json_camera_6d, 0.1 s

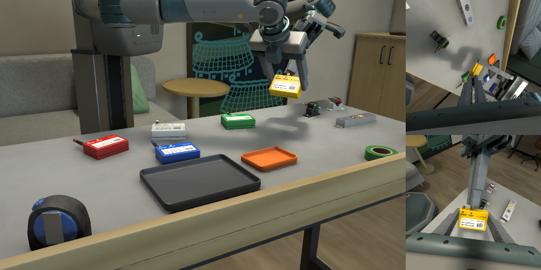R 229 -141 958, 35 53 77, 84 20 -51, 79. L 241 -177 977, -43 82 -37, 22 -31 -93, 7. Camera 1095, 0 -94 -34
{"right": {"position": [0.229, -0.141, 0.958], "rotation": [0.426, -0.823, 0.376, 0.836, 0.199, -0.511], "gripper": 0.079}, "left": {"position": [0.241, -0.177, 0.977], "rotation": [0.874, 0.483, 0.046, 0.218, -0.307, -0.926], "gripper": 0.007}}

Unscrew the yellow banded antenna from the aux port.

{"right": {"position": [0.228, -0.142, 0.956], "rotation": [0.426, -0.824, 0.375, 0.835, 0.199, -0.513], "gripper": 0.065}, "left": {"position": [0.240, -0.177, 0.978], "rotation": [0.576, 0.570, 0.586, 0.693, 0.040, -0.720], "gripper": 0.000}}
